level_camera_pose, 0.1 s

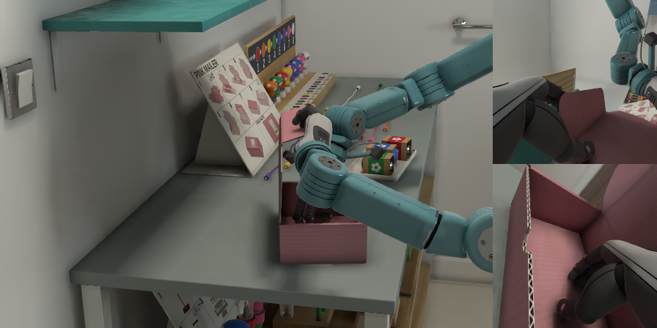R 127 636 1558, -1 100 0, -68 -1 -73, 33, tips 15 25 124, 21 73 125, 4 74 125. L 77 423 1456, -44 33 83, -41 75 -52, 50, tips 14 -17 124, 20 -84 125, 4 -82 125. Base. Camera 653, -1 30 95, 100 3 0
R532659639499600500432499427033t500500500i500500500m500500500 L519606614456533583459575448050t500500500i500500500m500500500 B500500500

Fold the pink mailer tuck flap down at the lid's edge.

R532662640500600501432500426036t500496501i500497499m500499501 L520610614452526584447567448057t495509500i502505500
